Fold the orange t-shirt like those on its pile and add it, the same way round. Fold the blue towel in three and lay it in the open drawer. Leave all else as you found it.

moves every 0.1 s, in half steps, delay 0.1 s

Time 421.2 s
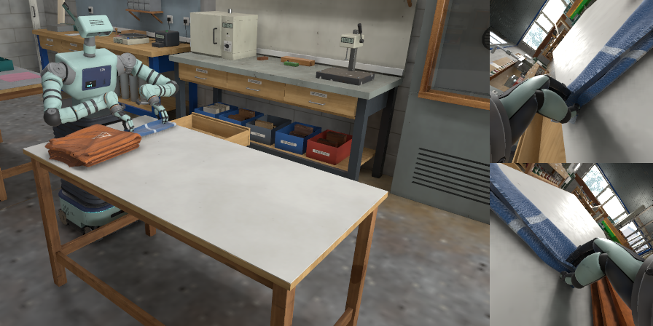C524 R360688774517598487576479439017t513527603i517555604m503558604e273663753 L395688818517598486424522561005t515465600i517448603m503445603e394661909

R502500499496500495500t503524490i500484495m501491498 L502500499496500495500i500507499m500504500
R500500497495500494500t502522489i499484494m501491498 L502500499495500494500t500494498i500507498m500504500
R500500497494500492500t501519490i499484494 L502500499494500492500t499494498
R502500499494500492500t501520489i499483493m500493498 L502500499494500492500t500493497i500508497m500505499
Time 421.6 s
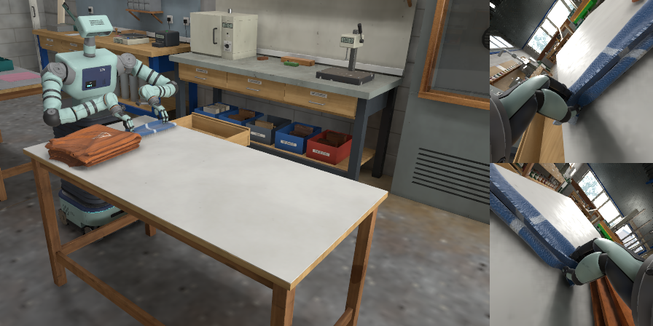C524 R360688774521596483575473440003t515536601i517551604m504551603e272664754 L396688818521596483425527560005t515466602i517449604m503448604e393661910

R500500500492500491500t502520490m500493498 L502500499492500491500t500488495i500511496m500506498
R499500498491500489500t502522488i500481492m500492497 L503502500491500489500t501485494i500514495m500507498
R500500497490500488500t502524487i500480492m500492497 L503502500490500488500t502476487i499520491m501510496e499504506
R500500497490500488500t503525486i501479491m500491497e493500498 L500502500491500486500t502474485i499522489m501511495
